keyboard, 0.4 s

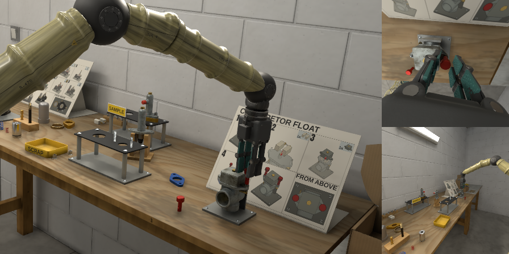R 206 437 1192, 0 100 1, 63 0 -77, 30. Base. Camera 595, 3 27 96, 100 -9 0

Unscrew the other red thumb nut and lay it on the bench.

> d1 e1 x20
